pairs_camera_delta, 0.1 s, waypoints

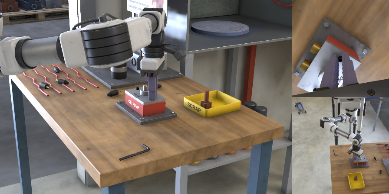R 21 -7 1295, 0 93 36, -23 35 -91, 8. Base. Camera 528, 1 -93 -36

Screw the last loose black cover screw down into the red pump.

position x=-2 y=+2 z=+1 rotation rx=-0.2 ry=+41.3 rz=+15.9 grip=-8 | base forward=+0 left=+0 turn_left=+0.0
